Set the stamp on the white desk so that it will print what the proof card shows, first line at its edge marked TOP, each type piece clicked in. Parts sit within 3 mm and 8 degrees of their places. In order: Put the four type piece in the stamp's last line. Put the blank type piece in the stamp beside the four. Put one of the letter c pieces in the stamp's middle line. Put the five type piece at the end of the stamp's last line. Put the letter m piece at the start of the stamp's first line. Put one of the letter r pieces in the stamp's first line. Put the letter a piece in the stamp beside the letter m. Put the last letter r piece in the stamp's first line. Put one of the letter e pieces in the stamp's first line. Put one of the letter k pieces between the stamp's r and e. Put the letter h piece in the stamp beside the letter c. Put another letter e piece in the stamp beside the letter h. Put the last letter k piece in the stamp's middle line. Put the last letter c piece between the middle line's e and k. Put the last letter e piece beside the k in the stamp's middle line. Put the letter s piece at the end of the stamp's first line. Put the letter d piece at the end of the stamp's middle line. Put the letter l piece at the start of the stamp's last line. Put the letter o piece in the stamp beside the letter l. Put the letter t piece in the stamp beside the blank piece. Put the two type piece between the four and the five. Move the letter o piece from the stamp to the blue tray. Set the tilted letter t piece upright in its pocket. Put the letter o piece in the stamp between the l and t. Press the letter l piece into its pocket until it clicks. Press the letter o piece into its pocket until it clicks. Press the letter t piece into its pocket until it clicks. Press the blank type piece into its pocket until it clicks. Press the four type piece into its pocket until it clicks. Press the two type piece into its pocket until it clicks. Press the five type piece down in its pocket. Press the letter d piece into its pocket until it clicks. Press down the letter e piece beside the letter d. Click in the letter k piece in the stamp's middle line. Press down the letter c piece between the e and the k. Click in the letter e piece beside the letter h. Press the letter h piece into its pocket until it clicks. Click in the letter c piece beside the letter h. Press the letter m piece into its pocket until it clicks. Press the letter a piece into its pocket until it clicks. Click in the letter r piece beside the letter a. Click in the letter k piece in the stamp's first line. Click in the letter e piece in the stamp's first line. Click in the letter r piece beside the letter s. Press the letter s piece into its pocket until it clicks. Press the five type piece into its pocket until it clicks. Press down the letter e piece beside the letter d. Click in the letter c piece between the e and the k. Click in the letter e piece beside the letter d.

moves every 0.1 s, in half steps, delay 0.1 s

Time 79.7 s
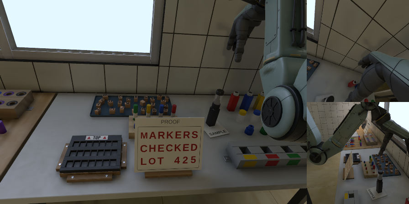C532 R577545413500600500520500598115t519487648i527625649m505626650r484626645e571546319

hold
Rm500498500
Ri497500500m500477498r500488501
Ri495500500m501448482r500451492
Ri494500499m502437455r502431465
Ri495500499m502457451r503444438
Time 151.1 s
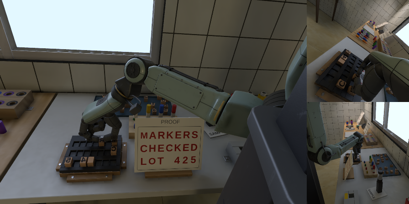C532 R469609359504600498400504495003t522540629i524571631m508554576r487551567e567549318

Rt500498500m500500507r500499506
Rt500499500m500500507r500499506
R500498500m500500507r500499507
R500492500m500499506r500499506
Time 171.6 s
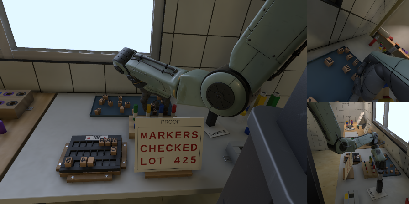C532 R512613410500600500596500529005t522540628i524574631m508552589r487549579e546545338

Rt500503501
Ri500495500
Rt500501502i500501500
Ri500501500
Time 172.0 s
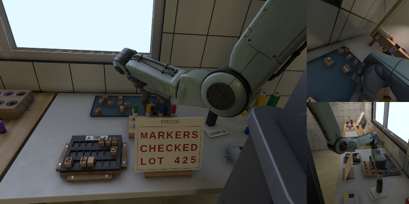C532 R512613410500600500596500529000t522544627i524569631m508552589r487549579e546545338

Rt500502502
hold
Rt500502502
Rt500502501
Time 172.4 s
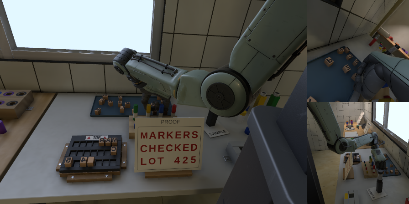C532 R512613410500600501596500529000t522547627i524571631m508552589r487549579e546545338

Rt500502501
hold
Rt500501502
R500502500t500497502i500501500
R500498500t500490502i499504500
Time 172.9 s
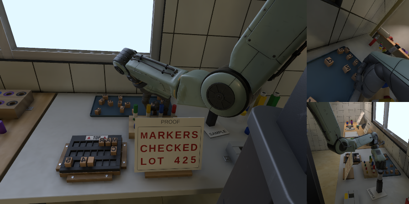C532 R512613410500600501596500529000t522550627i524571631m508552589r487549579e546545338

R500490500t500485503i499505500
R500482500t500487502
R501478498t500493500
R501480498t500498499
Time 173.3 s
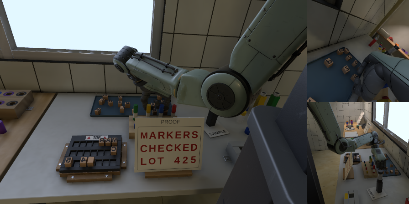C532 R512612410500600500596500529005t522540629i524575631m508552589r487549579e546545338

R500488500
R500492500
hold
R498500499
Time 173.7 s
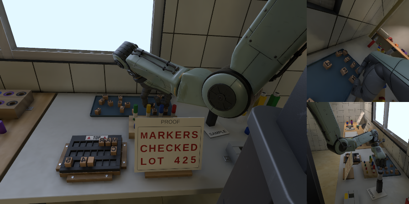C532 R512608410500600500596500529009t522536629i523576631m508552589r487549579e547545338

hold
hold
hold
R500490500t500501500i500499500
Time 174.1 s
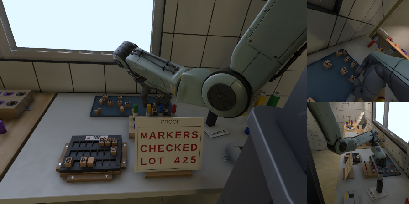C532 R512608410500600500596500529009t522536629i523576631m508552589r487549579e546545338

R500486500t501505498i501495498m500500499r500500499
R500512500500496500500t500501500i500498500m499500500r500500501
R500542500500494500500t500503499i500497499r500499500
R500540500t501508497i502492496m500500497r500500497
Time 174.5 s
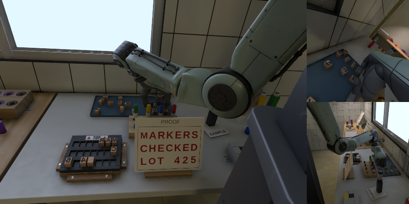C532 R512609410500600500595500531005t523538628i524573630m508552589r487549580e547545337

R500520500t500500501i500501500m500500501r499500500
R500508500r500500501
hold
Rt499496502i499504503
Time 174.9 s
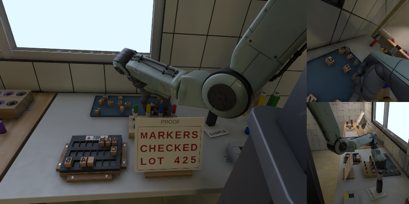C532 R512613410500600501595500532002t523541628i525572629m508552590r486548579e546545337

hold
Rt500499500i499504503
hold
hold
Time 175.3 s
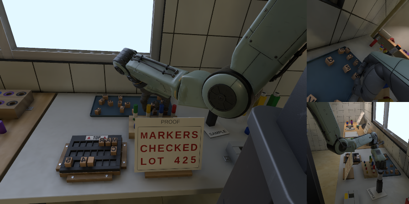C532 R512613410500600501595500532006t522538629i524573629m508552590r487548579e547545337

Rt500501500i499504503
hold
Ri499503503
hold
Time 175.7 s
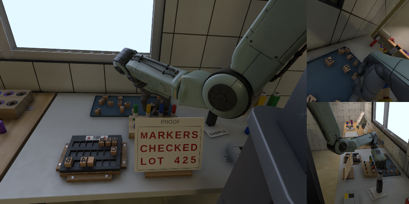C532 R512613410500600501595500532006t522539629i524575630m508552590r487548579e547545337

R501504498
R500502500i499501502
R498498499
R498492499i499499501
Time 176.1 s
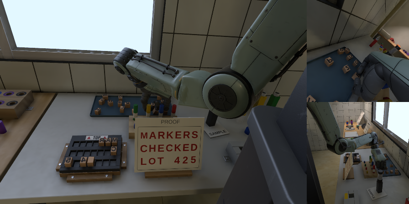C532 R512612410500600501595500532007t522539629i523577632m508552590r487548579e547545337

R500492500i500498500
Ri500498499
Ri501498498
hold
Ri500499499
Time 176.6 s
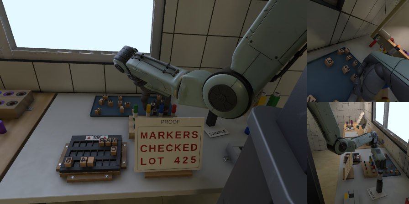C532 R512611410500600500595500532006t522539629i524575631m508552590r487548579e547545337

hold
hold
R501490498
R501484498
R500500500500502500500
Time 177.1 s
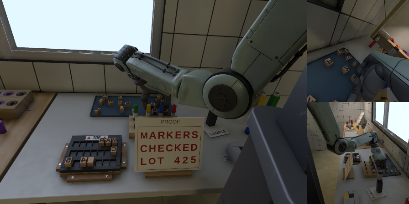C532 R512610410500600500595500532005t522539629i524575631m508552590r487548579e547545337

R499520502500504500500
R500522503
R502514501
R500506500
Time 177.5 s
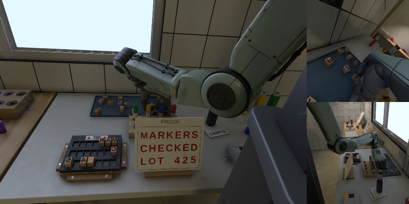C532 R512613410500600500595500530005t522539629i524575631m508552590r487548579e546545338

hold
hold
R500500500
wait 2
Rt500501500i500498500
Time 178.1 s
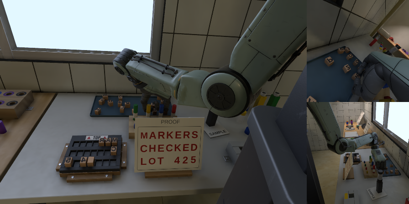C532 R512613410500600500595500530005t522539629i524575631m508552590r487548579e546545338

Rt500504500i501494500
hold
Rt500504500i501494500
Rt500501498i500498498m500500499
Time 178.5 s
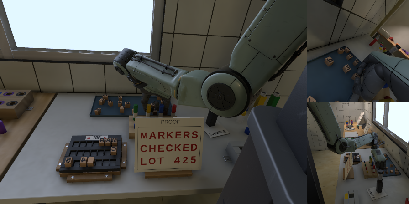C532 R512613410500600500595500530002t522541630i524571632m508552590r487548579e546545338

Rt501504497i501495497m500500497r500500497
Rt501507496i501494496m500500496r500500496
Rm500500496
Rt501508496i501493496m500500496r500500497
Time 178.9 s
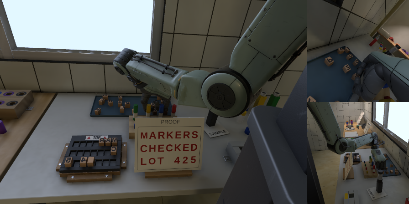C532 R512613410500600500595500530002t522541629i524570631m508552586r487548576e546545338

Rm500500496r500500497
Rm500500496r500500497
R500498500m501500496r500501497
R500492500m501500496r500501497
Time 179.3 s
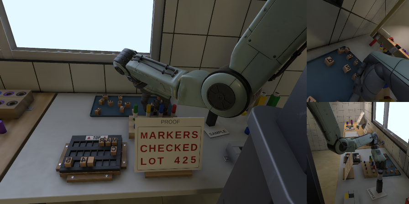C532 R512613410500600500595500530002t522541629i524570631m508552581r487548573e546545338

R500484500
R496466505500492500500i501493497m500501497r500501497
R487450512500480500500
R469456523499460502500
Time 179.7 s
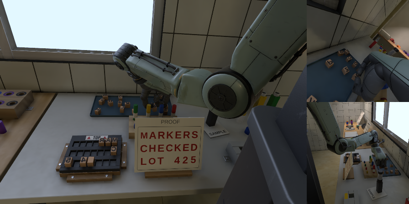C532 R512609410500600500595500532002t522541629i524570631m509553577r487550569e547545337

R452470530500442503500m500501499r500502499
R441480528502434501500
R432484523502430501500
R424486513502430504500
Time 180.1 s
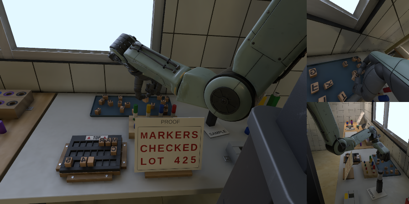C532 R500601416499600500570501571002t522541629i524570631m509554576r487552567e547545336

R422488503502430504500
R420492491500430503500
R418492481499430504500
R420494472499430504500
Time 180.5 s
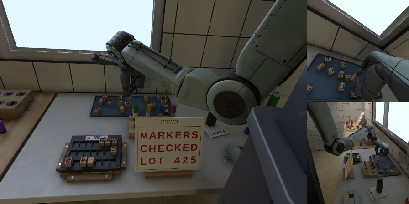C532 R483599416498600498524502597002t522541629i524570631m509554576r487552567e548546333

R424496462499430504500
R428496452499432504500
R433496443499434504500
R439498436496434505500
